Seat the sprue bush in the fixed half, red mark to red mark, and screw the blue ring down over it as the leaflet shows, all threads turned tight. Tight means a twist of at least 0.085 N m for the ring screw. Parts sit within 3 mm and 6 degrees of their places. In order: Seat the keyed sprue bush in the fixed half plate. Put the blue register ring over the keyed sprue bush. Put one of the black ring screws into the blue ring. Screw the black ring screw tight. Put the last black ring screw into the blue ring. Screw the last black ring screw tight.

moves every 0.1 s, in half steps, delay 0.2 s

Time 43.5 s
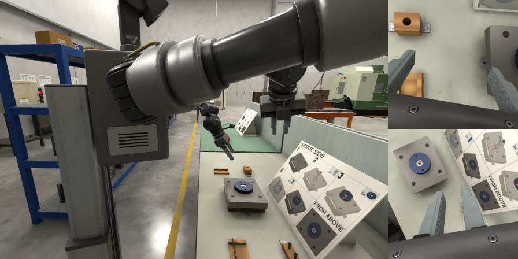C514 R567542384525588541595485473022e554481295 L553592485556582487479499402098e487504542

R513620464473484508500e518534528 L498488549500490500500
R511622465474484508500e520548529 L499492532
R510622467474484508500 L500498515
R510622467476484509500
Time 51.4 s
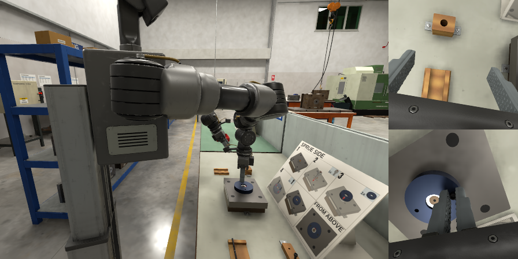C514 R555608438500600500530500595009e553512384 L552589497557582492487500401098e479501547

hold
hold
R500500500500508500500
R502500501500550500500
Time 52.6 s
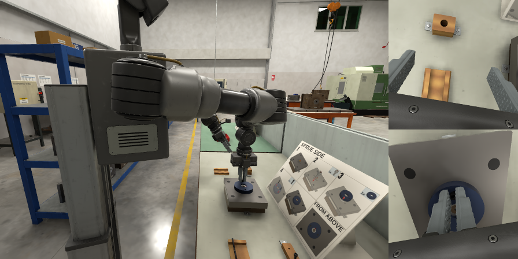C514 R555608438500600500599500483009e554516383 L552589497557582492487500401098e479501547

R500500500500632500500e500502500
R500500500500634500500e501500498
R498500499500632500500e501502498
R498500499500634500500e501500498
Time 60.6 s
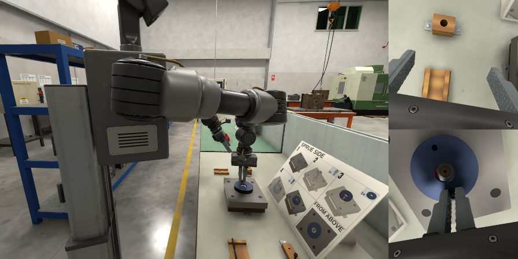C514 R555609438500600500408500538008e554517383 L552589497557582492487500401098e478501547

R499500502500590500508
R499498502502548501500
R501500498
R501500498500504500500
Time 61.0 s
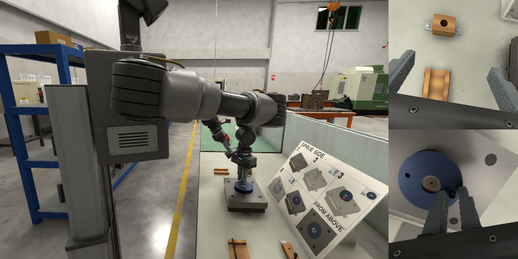C514 R555608439500600500448500585016e553519382 L552589497557582492487499401098e478501547

hold
hold
hold
hold
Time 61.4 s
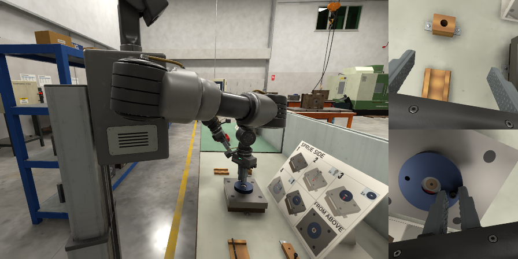C514 R555609438500600500450500586016e553519382 L552589497557582492487500401098e478501547

hold
R498500499500454500500e500484504
R500500500500408500500
R500498500500378500500
R500498500500378500500e499464506
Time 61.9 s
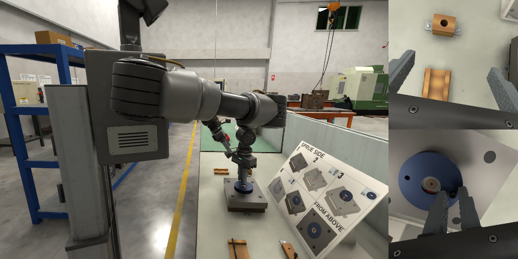C514 R555609438500600500435500576016e553517383 L552589497557582492487500401098e478501547

R498500499500378500500
R500500500500378500500
R500500500500376500500
R500498500500376500500e494464515
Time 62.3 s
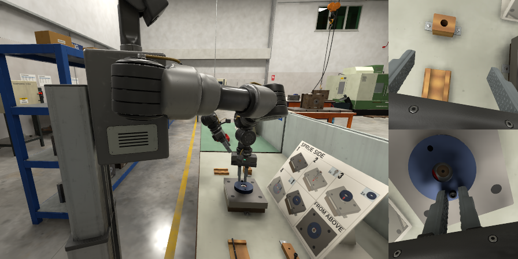C514 R555609438500600500400500504016e553511385 L552590497557582492487500401098e478501547

R501498498500376500500
R500498500500376500500e496480509
R498500499500378500500e498496499
R500500500502378501500e503502497
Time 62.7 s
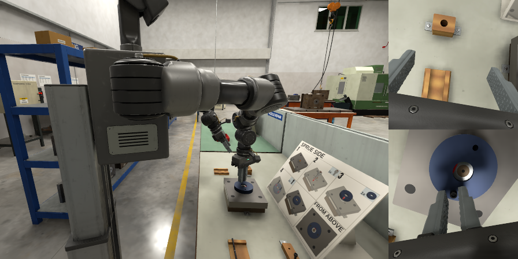C514 R555608438500600500430500428016e552505387 L552589497557582492487500401098e478501547

R501500498500376500500e499500497
R501500498500376500500e500500500
R500498500500378500500e501500503
R500500500500378500500e497496501
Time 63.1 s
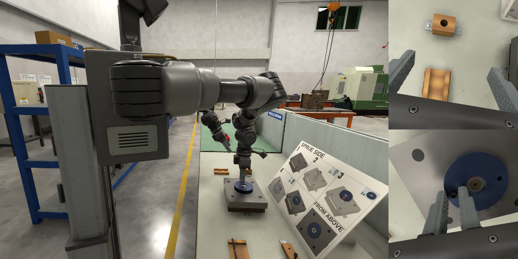C514 R555608438500600500506500400016e552505387 L552589497557582492487500401098e478501547

R500498500500376500500e499496502
R500500500500378500500e499500502
R501502498500378500500e501504498
R500498500502378501500e502498496
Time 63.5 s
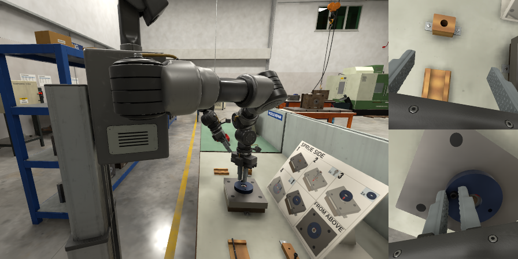C514 R555608438500600500578500437016e552505387 L552589497557582492487500401098e478501547

R498500499502376501500e503496499
R500498500500376500500e500500500
R500500500500376500500e500504500
R500500500500378500500e500502500
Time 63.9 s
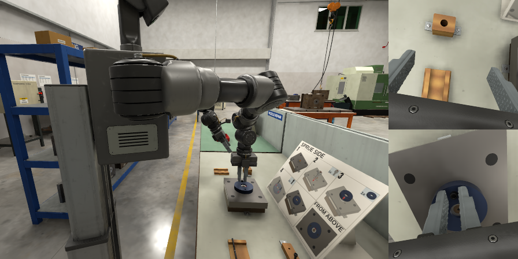C514 R555608438500600500599500514016e552504387 L552589497557582492487500401098e478502547

R501500498500378500500e499496502
R501500498500384500484
R500500500500418500500
R497500501500454500500
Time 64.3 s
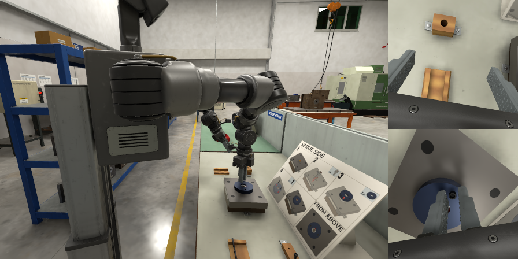C514 R555608438500600500557500582016e552503388 L552589497557582492487499401098e478501547

hold
hold
R497500501500500500500
hold
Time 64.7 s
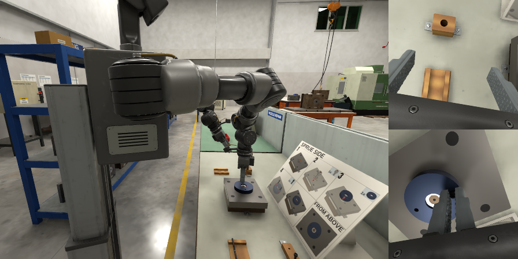C514 R555609438500600500530500595008e551502389 L552589497557582492487500401098e478501547

hold
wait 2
R497500501502550501500
R499500502502600501500
R499500502502632501500
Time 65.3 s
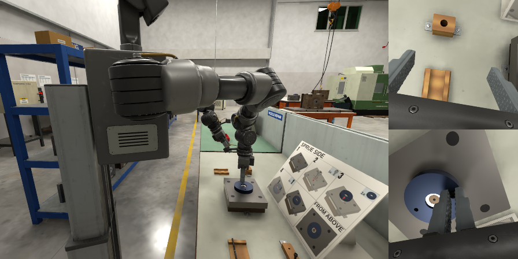C514 R555609438500600500538500593008e552502388 L552589497557582492487500401098e478501547

R499500502500636500500
R499500502500638500500
R499500502500634500500
R499500502502636501500
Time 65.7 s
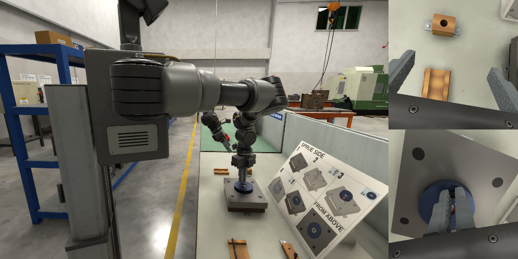C514 R555609438500600499596500529008e553510385 L552589497557582492487500401098e478501547

R499500502503634499500
R501500503503634499500e502524495
R501500503500636500500e499512497
R501500503500636500500e499504497
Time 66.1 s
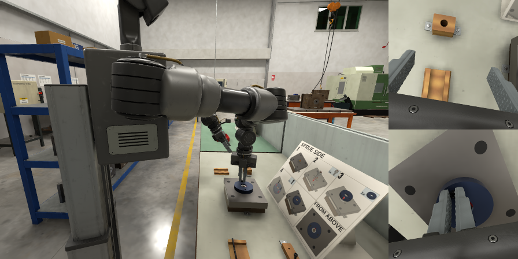C514 R555609438500600500583500444008e554516383 L552589497557582492487500401098e478501547

R501500503500636500500e499498502
R501500503500636500500e499498502
R502500501500636500500e500500500
R502500501500634500500e501500498
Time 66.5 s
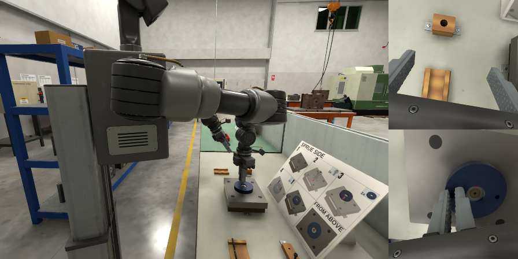C514 R555609438500600500507500400008e554516383 L552589497557582492487500401098e478501547

R502500501500634500500e500504500
R502500501500636500500e500502500
R502500501500636500500e500500500
R500500500500634500500e501498498
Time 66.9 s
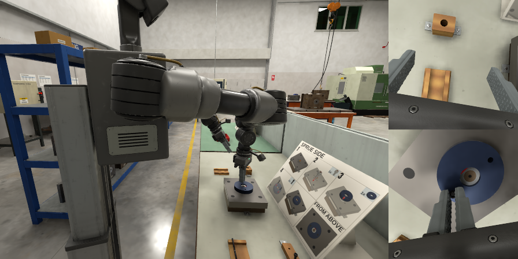C514 R555609438500600500426500432008e554517383 L552589497557582492487500401098e478501547

R500500500500634500500e501502498
R500500500500634500500e500500500
R500500500500634500500e499498502
R500500500500634500500e499502502
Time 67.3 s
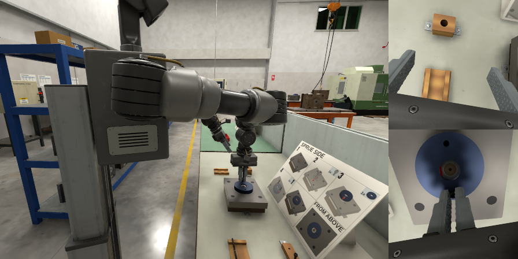C514 R555609438500600500401500516008e554517382 L552589497557582492487499401098e478502547

R500500500500626500510
R498500499500590500508
R498500499500546500500
R499500497500516500500
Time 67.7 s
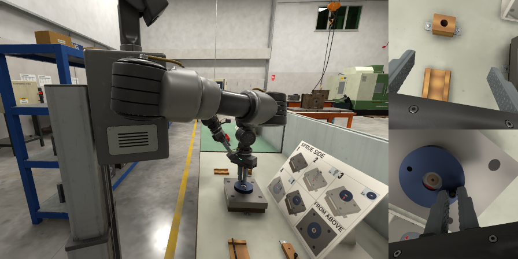C514 R555609439500600500443500582018e553519382 L552589497557582492487500401098e478502547

hold
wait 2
R500500500500500500500
hold
hold
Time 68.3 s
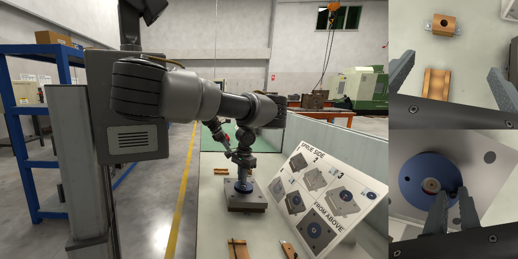C514 R555609438500600500449500586016e554519382 L552589497557582492487500401098e478501547

R500498500500450500500
R500498500500400500500e501470507
R500498500500370500500
R500500500500368500500
R498500499500366500500
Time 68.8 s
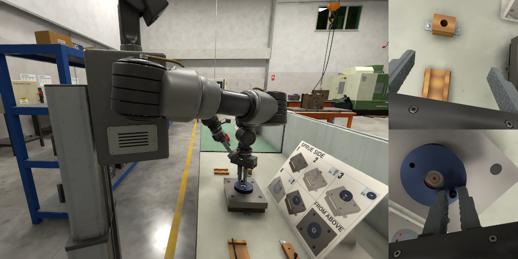C514 R555609438500600500413500549016e554515383 L552589497557582492487500401098e478501547

R500500500500366500500e495460515
R500500500500366500500
R500498500500366500500
R500498500500368500500
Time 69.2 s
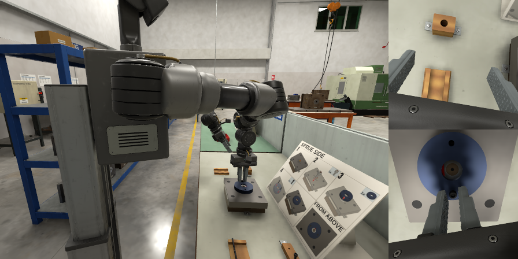C514 R555609438500600500408500462016e553508386 L552589497557582492487500401098e478501547

R500498500500366500500e496484509
R501500498500368500500e500496504
R501500498500368500500e501504498
R501500498501366498500e503504497
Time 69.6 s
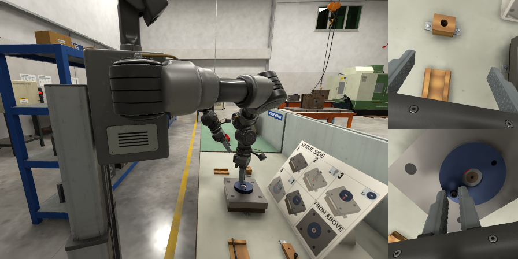C514 R555609439500600500472500404016e552505387 L552589497557582492487500401098e478501547

R500500500500366500500e502500496
R500500500500366500500e501500498 Le501500503
R500498500500366500500e501502498
R500498500500368500500e499496502
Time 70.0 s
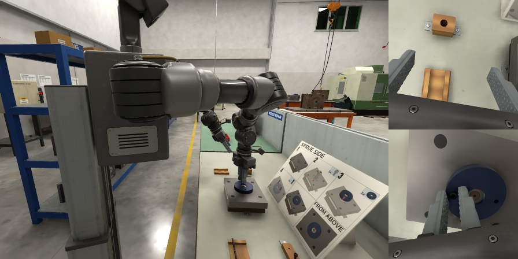C514 R555609438500600500558500419016e552505387 L551590497557582492487499401098e478502547

R498504499500366500500e499502502
R500500500500366500500e500502500
R500498500500366500500e501500498
R500500500500368500500e499496502
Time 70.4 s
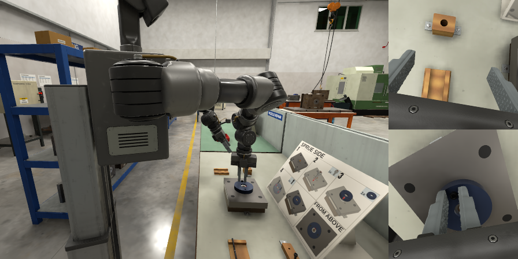C514 R555609438500600500600500495016e552505387 L552590497557582492487499401098e478502547

R500500500500366500500e499498502
R501500498500366500500e499498497
R501498498500372500484
R499500497500410500500
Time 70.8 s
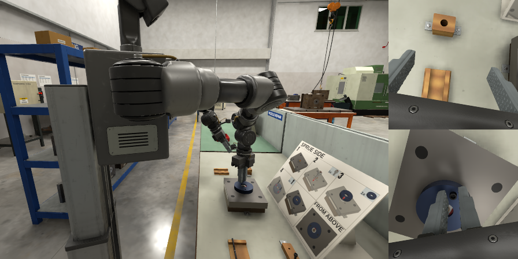C514 R555609439500600500567500575016e552504387 L552589497557582492487500401098e478501547

R500498500500452500500
hold
R499498502500496500500
hold
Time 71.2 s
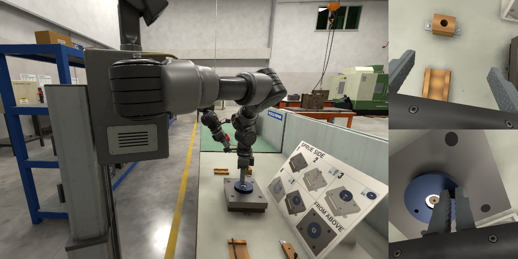C514 R555609438500600500530500595008e551502388 L552589497557582492487500401098e479501547

hold
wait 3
R499498502500550500500
R499498502500600500500
R499498502502630501500
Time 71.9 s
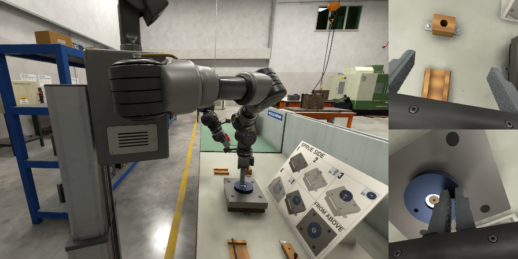C514 R555609438500600500538500592008e551503388 L552589497557582492487500401098e479501547

R499498502502634501500
R499498502502634501500
R499498502502634501500
R499498502500636500500
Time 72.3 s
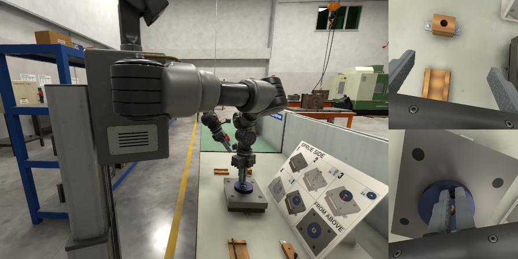C514 R555609438500600500595500530008e553510385 L552589497557582492487500401098e478501547

R499500502500636500500
R499498502500634500500e500524489
R499498502503636499500e503510493
R499498502501634498500e501502494
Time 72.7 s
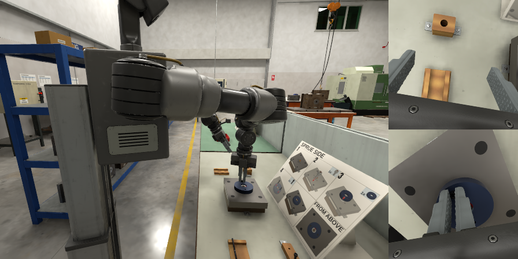C514 R555609438500600499582500443008e553516383 L552589497557582492487500401098e478501547

R499500502500634500500e499502502
R499500502500634500500e499496502
R500500500500636500500e501496498
R500500500500634500500e501500498
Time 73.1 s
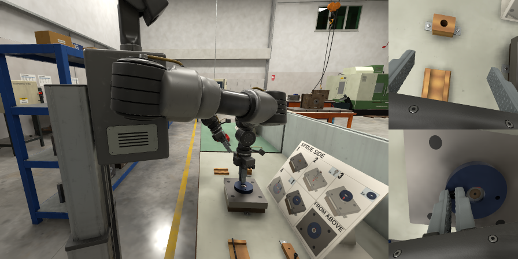C514 R555609438500600500507500400008e554517383 L552589497557582492487500401098e478501547

R500498500500634500500e500504500
R500498500500634500500e499506502
R500498500500636500500e499502502
R500500500500634500500e500496500
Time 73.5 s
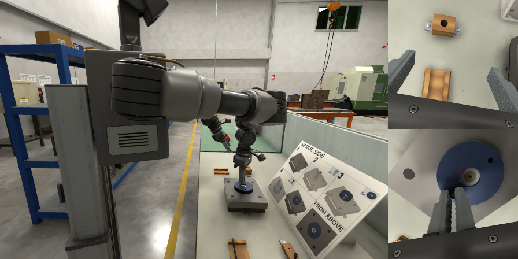C514 R555609438500600500426500433008e554517383 L552589497557582492487500401098e478501547

R500500500500632500500e500496500
R500500500500632500500e500498500
R500498500500634500500e500498500
R500498500500634500500
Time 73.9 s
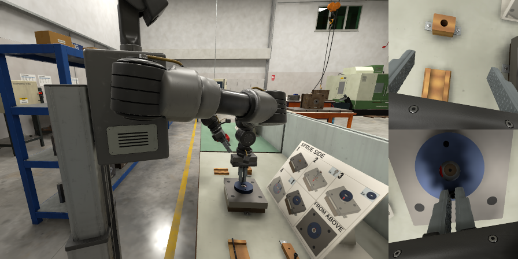C514 R555609438500600500401500516008e554517383 L552589497557582492487500401098e478501547

R500498500500626500510e500516496
R500498500500590500508
R498500499500546500500
R498500499500516500500
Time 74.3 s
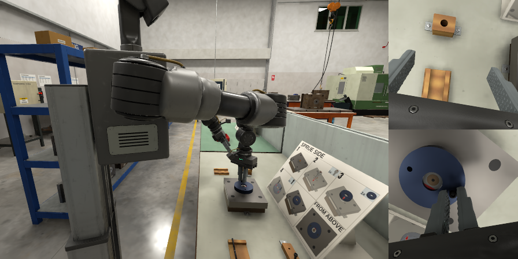C514 R555609438500600500443500582016e553519382 L552590497557582492487499401098e478501547

hold
hold
hold
hold
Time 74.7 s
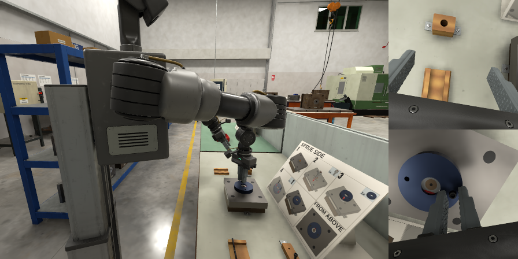C514 R555609438500600500449500586016e553520382 L552589497557582492487500401098e478501547

hold
R500500500500454500500
R500500500500408500500
R500500500500378500500
R498500499500376500500e500466509
R500500500500376500500
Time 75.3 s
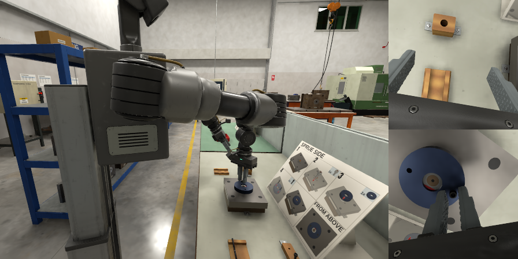C514 R555609438500600500421500561016e553517383 L552589497557582492487500401098e478501547

R498500499500378500500
R500500500500376500500e496464514
R500498500500376500500
R500498500500376500500
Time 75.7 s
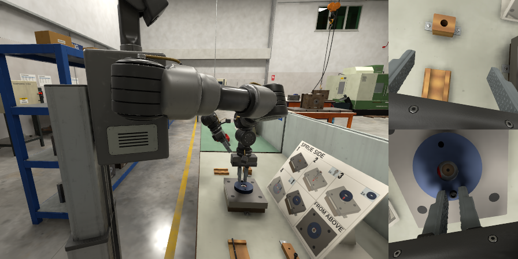C514 R555609438500600500402500483016e553510385 L552589497557582492487500401098e478501547

R498498499500376500500
R501500498500378500500e497484507
R501500498500376500500e499494502
R501500498500376500500e503504499
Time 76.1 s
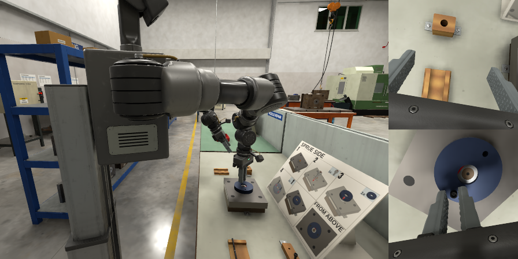C514 R555609438500600500446500416016e552504387 L552589497557582492487500401098e478501547

R500500500500378500500e500506496
R500500500500378500500e500502500
R500500500500376500500e498500499
R500498500500376500500e499500497
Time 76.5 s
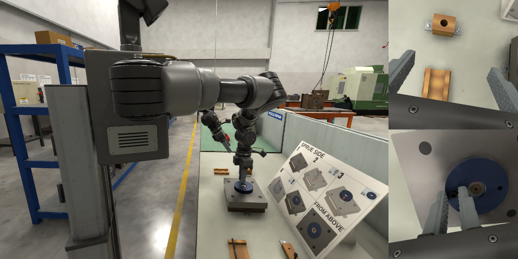C514 R555609438500600500526500403016e552505387 L552589497557582492487500401098e478501547

R500498500500376500500e501502498
R500500500500376500500e500502500
R500500500500378500500e499498502
R500500500500376500500e500502500
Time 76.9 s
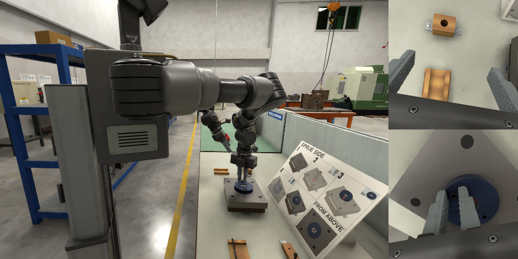C514 R555609438500600500589500455016e552505387 L552590497557582492487499401098e478502547

R498500499500376500500
R500498500502376501500e502492501
R500500500500376500500e500500500
R500500500500376500500e503506499
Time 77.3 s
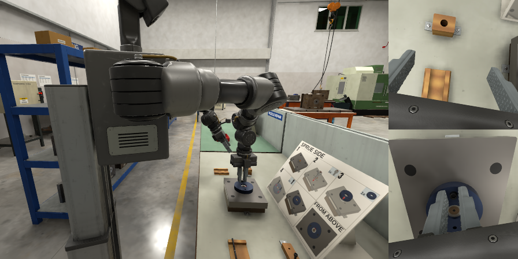C514 R555609439500600500594500535016e552504388 L552589497557582492487500401098e478501547

R499500497500384500484e502498501
R501498498500418500500
R499502497500456500500
hold
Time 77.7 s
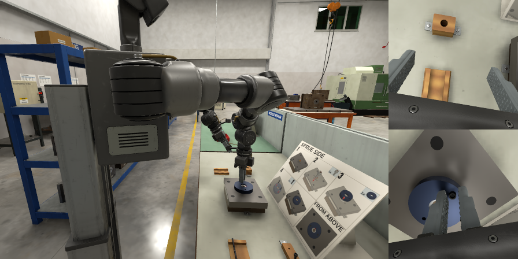C514 R555609438500600500540500592010e552504387 L552589497557582492487500401098e478501547

R499500502500496500500
hold
hold
hold
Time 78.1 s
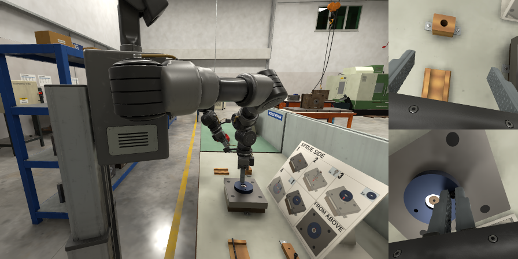C514 R555609438500600500529500596008e552503388 L552589497557582492487500401098e478501547

hold
R499500502500546500500
R499500502500590500500
R499500502502618501500
R499500502502624501500
